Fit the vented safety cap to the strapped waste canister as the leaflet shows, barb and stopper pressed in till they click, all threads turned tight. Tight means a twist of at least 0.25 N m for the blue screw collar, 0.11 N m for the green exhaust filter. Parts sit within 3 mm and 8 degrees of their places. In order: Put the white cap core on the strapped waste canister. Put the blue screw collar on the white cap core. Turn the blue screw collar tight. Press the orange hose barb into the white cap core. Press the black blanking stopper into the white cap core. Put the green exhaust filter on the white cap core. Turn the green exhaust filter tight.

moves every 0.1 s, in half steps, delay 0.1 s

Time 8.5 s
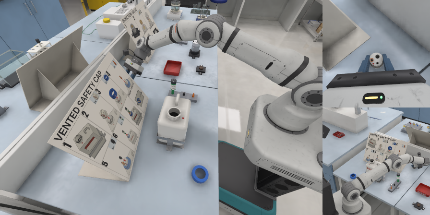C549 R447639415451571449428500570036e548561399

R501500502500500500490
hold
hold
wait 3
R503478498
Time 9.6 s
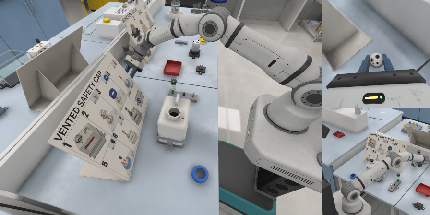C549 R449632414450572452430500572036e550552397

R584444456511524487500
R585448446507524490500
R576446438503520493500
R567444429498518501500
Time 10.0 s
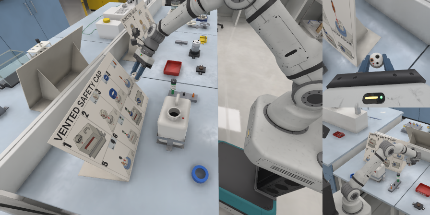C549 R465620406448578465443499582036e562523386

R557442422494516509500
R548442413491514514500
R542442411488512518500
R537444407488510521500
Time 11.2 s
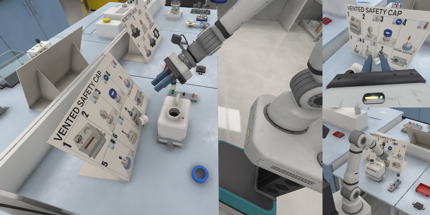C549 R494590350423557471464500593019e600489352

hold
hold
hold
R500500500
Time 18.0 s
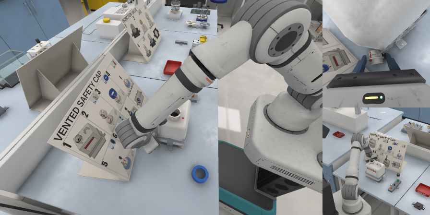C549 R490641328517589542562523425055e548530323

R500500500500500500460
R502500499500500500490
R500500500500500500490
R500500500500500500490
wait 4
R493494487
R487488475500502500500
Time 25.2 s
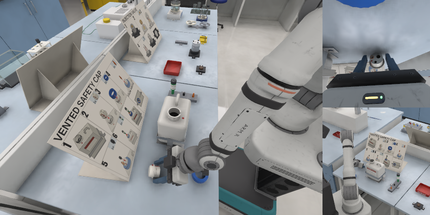C549 R494642294431572501498499400054e566515311

R500500500500500500460
R500500500500500500460
R500500500500500500460
R500500500500500500463
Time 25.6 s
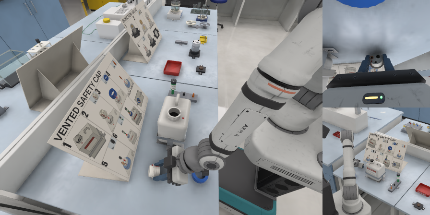C549 R494642294431572501498499400037e566515311

hold
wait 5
R503480500500502497500
R507462503499508496500
R520458508500520490500
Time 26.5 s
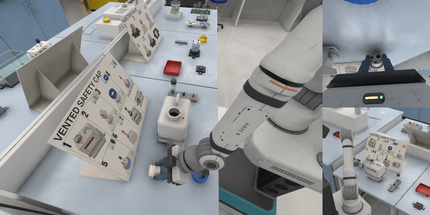C549 R494640294432573502497500400036e567514311

R533468511499530481500
R541482512495538476500
R548494512493544473500
R554504513492548471500
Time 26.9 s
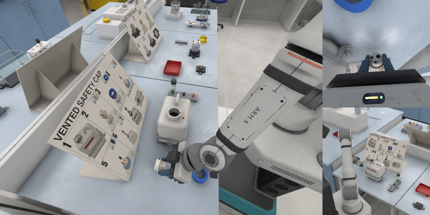C549 R501635297444581514474499403036e574507313

R558506512488552469500
R562506514482554468500
R563504512478556469500
R558498512476558470500
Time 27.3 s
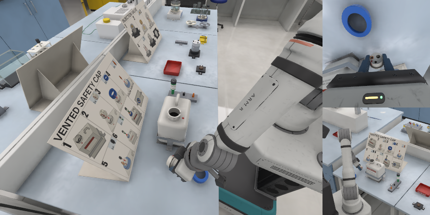C549 R515636299473594520437499422036e576505314

R551490510474556474500
R543482508471554477500
R535474507468554479500
R526464508466554480500
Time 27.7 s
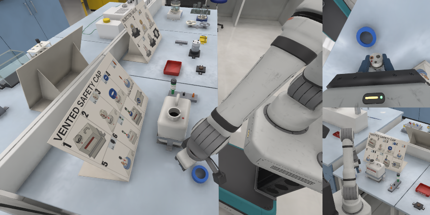C549 R524634301493599509414499448036e578502319

R513452508464552484500
R503440508462550488500
R490426507461548491500
R479416508462546495500
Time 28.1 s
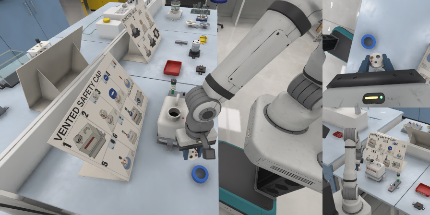C549 R526623302502598483401499483036e583497330

R467408509460544499500
R463408514460544502500
R462414523459544505500
R463426531460544509500
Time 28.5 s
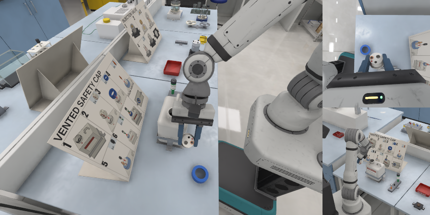C549 R518602305491588453402500519036e594491341

R466440542461544511500
R467452551463544514500
R472466560464544519500
R478478568467544519500
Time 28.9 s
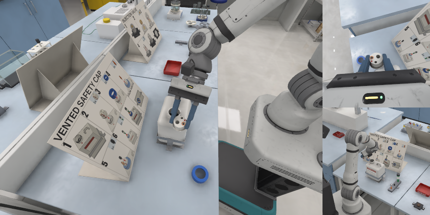C549 R512592314469573439411500545036e600489346

R482490570470540519500
R485498565476534518500
R490504551483526514500
R493502535490518510500
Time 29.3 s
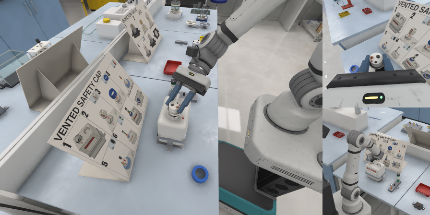C549 R509590329442553438427500568036e601489351

R497502517
hold
hold
hold
hold
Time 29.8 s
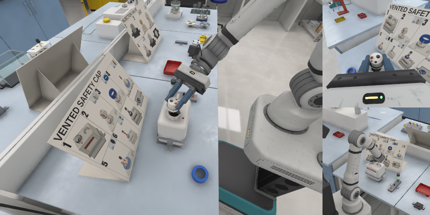C549 R508591331439550439429500571036e600489352

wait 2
R503504498501506502500
R505512496501512502500
R506518498500510500500
R506520501500508500500
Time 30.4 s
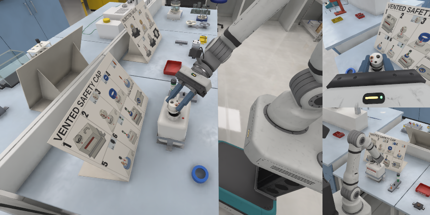C549 R509592330436550442433500574036e601489352

R501522502
R502520499
R500520500
R499518498
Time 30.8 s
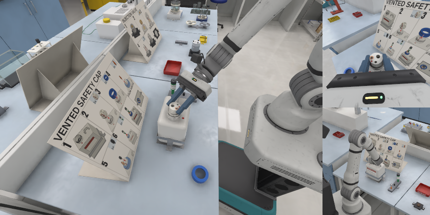C549 R509597330434550444435499576036e598490352

R499512498
hold
hold
R500504500500500497516
hold
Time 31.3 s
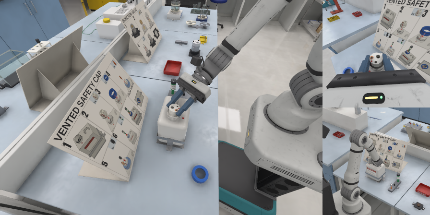C549 R509598330434550444435499576036e596491353

hold
hold
hold
hold
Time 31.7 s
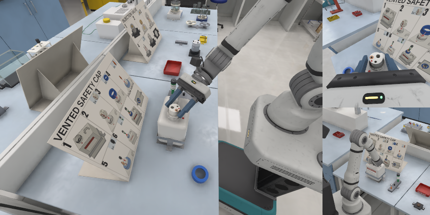C549 R509599330434550444435500576052e595491353

hold
hold
R506480505
R515462507500498500505
R525452497505488494500
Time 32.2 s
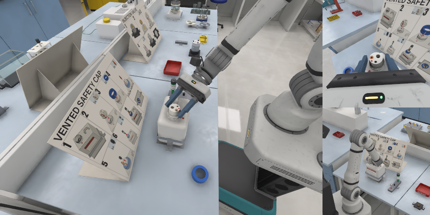C549 R509598331434551444435500576052e597490352

R530456481511476487515
R532474459520464483500
R532496445526456478513
R530512436531450478500
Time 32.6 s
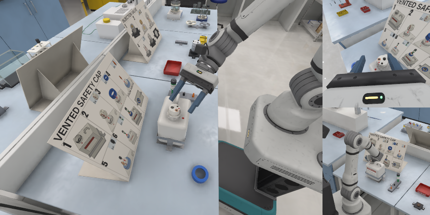C549 R516590327447559439424500565067e608487349

R530520436533448481505
R533530437534446485500
R533544437533444488500
R531560441533440491500
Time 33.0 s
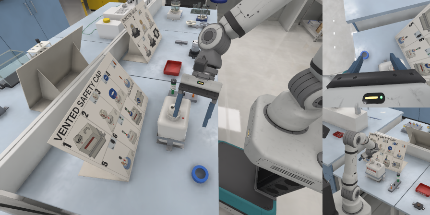C549 R522594314479579442406499534080e605488346

R530570446534440495500
R529572452534442500500
R527568458534444503500
R523560464535446507500
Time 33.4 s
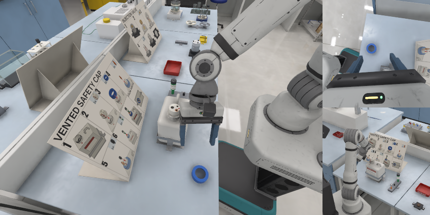C549 R529609301504593464401500487080e592492336

R521556468534448510500
R519560469533452515500
R516566474531456515500
R512568479524466512500
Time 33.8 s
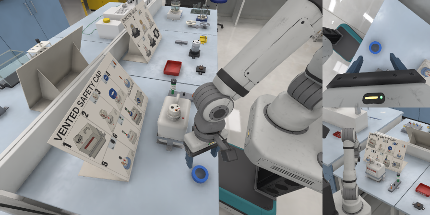C549 R533620295506599487410500456080e588495328

R508566487514478509500
R504554495506488505500
R502538499
R500518500
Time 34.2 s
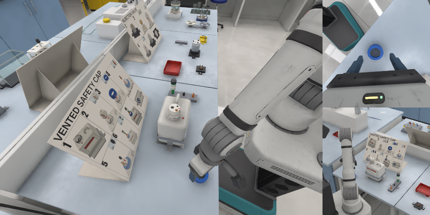C549 R535634292500600500420500440080e582500319

R500506500
hold
hold
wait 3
R501520502
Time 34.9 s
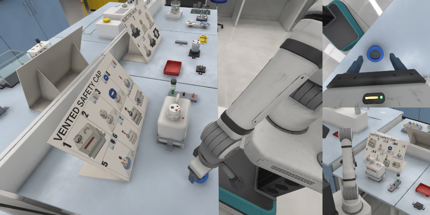C549 R535636292500600500420500440080e580501318

R502540503
R504548505
R504540505
R502522503
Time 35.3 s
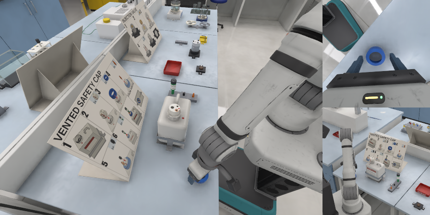C549 R535643293500600500420500440080e576505316

R500508500
hold
hold
R500500500500500500460
R500500500500500500460
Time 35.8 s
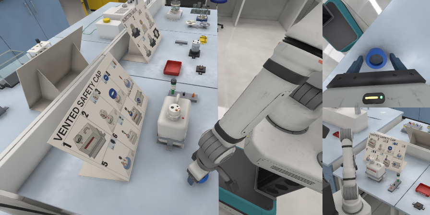C549 R535646293500600500420500440080e574506315

R500500500500500500460
R500500500500500500460
R501500502500500500460
R501500502500500500490
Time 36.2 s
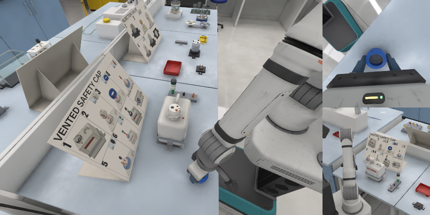C549 R535646293500600500420500440057e574506315

R500500500500500500490
R500500500500500500490
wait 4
R500478500500498500500
R500454503500492500500
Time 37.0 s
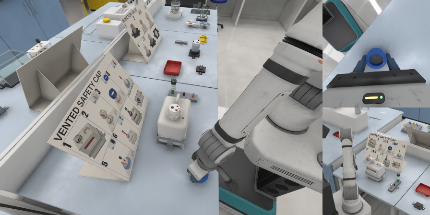C549 R535645293500600499420500440056e574506315

R496432508500470500500
R493424515500446500500
R489422523500426500500
R488426528500412500500
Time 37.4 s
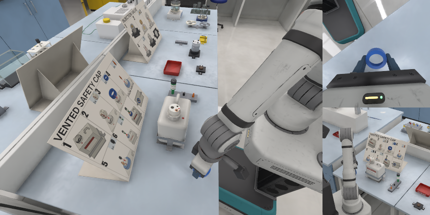C549 R534629296500600499446499416056e584498322

R487430529502404499500
R487430529502402499500
R483428532500402500500
R482428533500402500500
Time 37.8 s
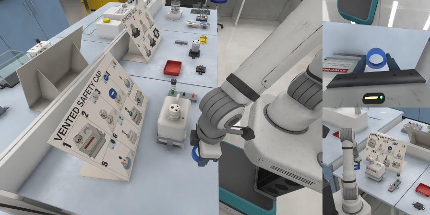C549 R531615302500600500512500401056e593493329

R479426535500402500500
R476428539502402499500
R473430542500402500500
R473438542500402500500
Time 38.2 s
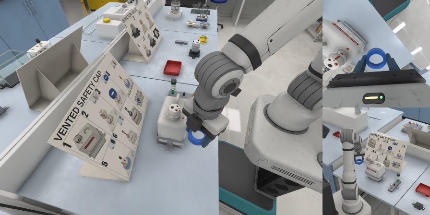C549 R526599310500600500574500432056e599490335

R472450540500402500500
R469462539500402500500
R468476538500402500500
R468486538500404500500
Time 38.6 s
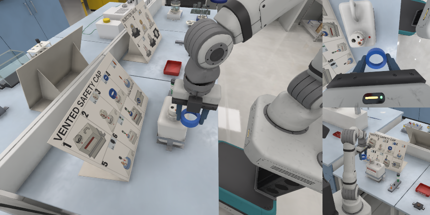C549 R520591318500600500600500496056e599489338

R470492537501402502500
R468496538501402502500
R470502537500402500500
R467508533500404500500
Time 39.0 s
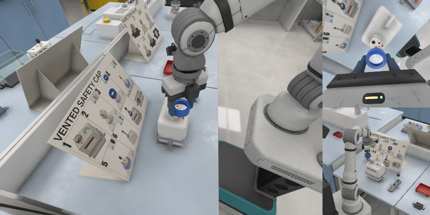C549 R514590325500600500584500554056e597490339

R469510532500410500500
R474508529500422500500
R481508521500440500500
R485506513498458501500
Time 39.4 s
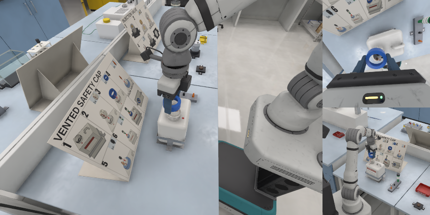C549 R508592332500600500534500594056e590493341

R493502507500478503500
R498500504501492502500
hold
hold
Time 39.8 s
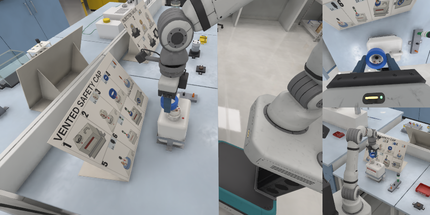C549 R507592333499600500524500597056e590493341

hold
hold
hold
R515504497499500498500
R528512495
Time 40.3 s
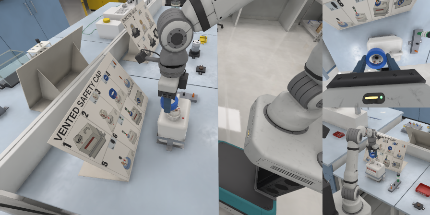C549 R508593333500600500525500597056e590493341

R525520497
R513524498
R503528500
R502526499
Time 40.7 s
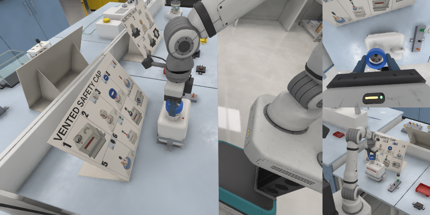C549 R511597332500600500524500597056e591492341

R502518499
R502510499
R504506499
R504506499
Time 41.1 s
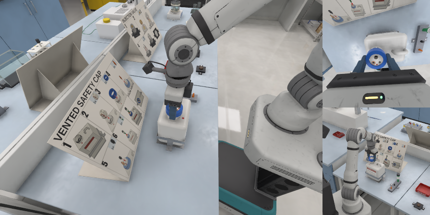C549 R512601332500600500524500597056e589493341

R502506499
R498504501
R498502501
R498500501
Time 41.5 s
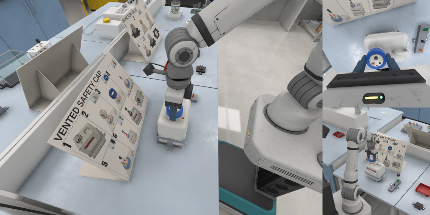C549 R512602332500600500524500597056e589493341

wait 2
R500506500
R500512500
R500512500
hold
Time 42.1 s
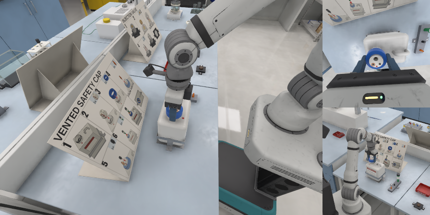C549 R512603332500600500524500597057e588493341

hold
R500504500500546500500
R500504500500590500500
R500504500500612500500
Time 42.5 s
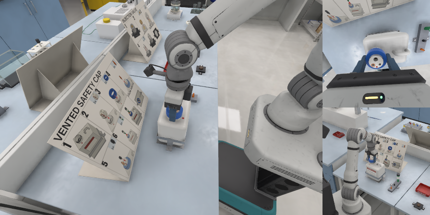C549 R512603332500600500535500594056e588493341

R500504500500614500500
R501504502500616500500
R501504502500616500500
R503504500502616499500
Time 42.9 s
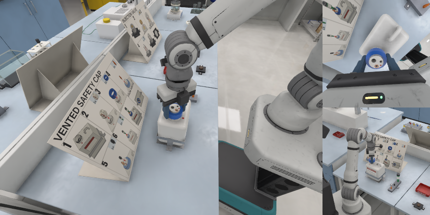C549 R511603332500600499592500540056e588493341

R503504500502616499500
R504504502502616499500
R504504502502616499500
R506504501502616499500
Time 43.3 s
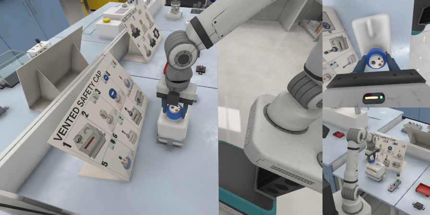C549 R511603332500600499592500460056e588493341

R506504501502614499500
R506504501502614499500
R506504498502616499500
R506504498502616499500
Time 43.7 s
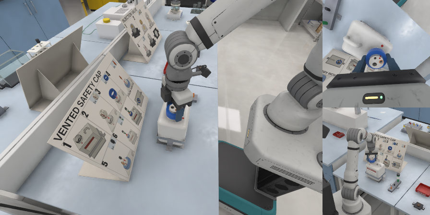C549 R511603332499600500534500406056e588493341

R506504498500616497500
R506504498500616497500
R505504496500616497500
R505504496500614497500
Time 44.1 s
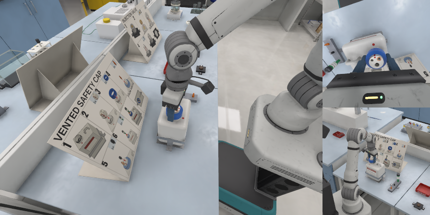C549 R511604332499600500454500411056e588493341

R505504496500614497500
R504502495499616498500
R504502495499616498500
R504500495499616498500
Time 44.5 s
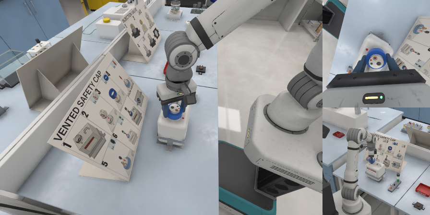C549 R511604332499600500404499473056e588494341

R502498496499616498500
R502498496499616498500
R502496496499614498500
R500496497499614498500
